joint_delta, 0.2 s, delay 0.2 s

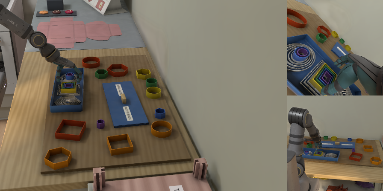R joints 70 8 66 129 -27 12 22, 469 -23 928, 1 0 -100, 100 -6 1, 71, tips 13 -3 104, 18 81 105, 3 81 105. Torso joints 517. Base. Camera 517 -1439 1661, 17 85 -50, 98 -17 3

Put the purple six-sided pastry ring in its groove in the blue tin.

R526601461416461541427467t500518500i500482500m500482500 B500500500
